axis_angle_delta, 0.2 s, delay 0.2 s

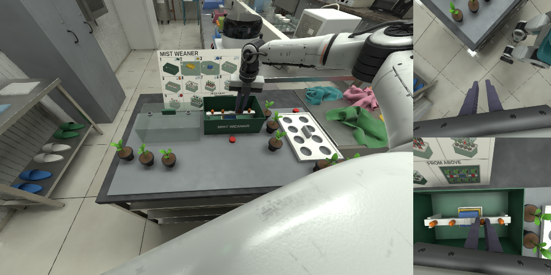R 556 -375 91, 4 -3 -100, -50 -86 1, 13. L 311 360 291, 0 0 -100, -84 -54 -1, 20. Base. Head -23 52. Camera 140 -29 528, 57 -24 -78, -39 -92 0

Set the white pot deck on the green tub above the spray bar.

right position: -0.2 -0.2 1.3; rotation: 0.03 -0.01 -1.00 1.5; gripper: 2.7
left position: 0.0 0.0 -0.1
base: 0.0 0.0 0.0
head: 0.1 0.0
